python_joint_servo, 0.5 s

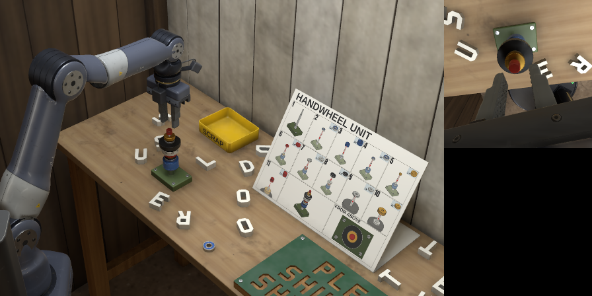R joints 44 37 61 0 83 0, 435 -367 1024, 0 1 -100, -70 -72 0, 30. Torso joints 458. Base. Camera -1140 -375 2153, 79 -6 -61, -8 -100 0
arm.servo_j([0.775, 0.647, 1.056, 0.003, 1.443, -0.005])
arm.gripper.move(0.030)
torso.move(0.458)
base.move(0.000, 0.000, 0.000)

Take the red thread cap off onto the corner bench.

arm.servo_j([0.767, 0.671, 1.113, 0.003, 1.363, 0.003])
